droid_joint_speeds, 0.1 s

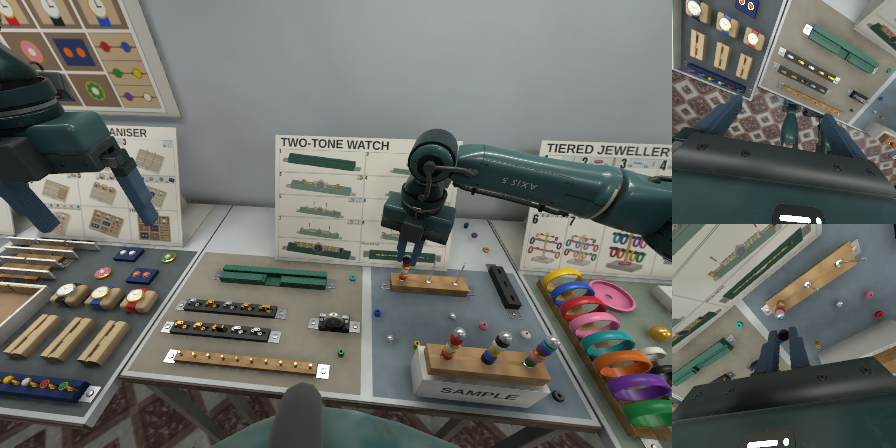R joints 85 46 -84 107 -93 94 94, 443 -186 121, 0 0 -100, -54 -84 0, 14. L joints 114 57 -88 108 -71 106 -126, 403 259 289, 1 0 -100, 0 -100 0, 110. Torso joints 315. Base. Camera 114 -10 493, 76 -9 -64, -11 -99 0

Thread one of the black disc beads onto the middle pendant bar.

[0.12, 0.40, -0.14, -0.08, 0.08, -0.10, -0.46, 0.90, 0.00, 0.00, 0.00, -0.01, 0.00, 0.00, -0.01, 0.00, -0.002, 0.000, 0.000, 0.00]
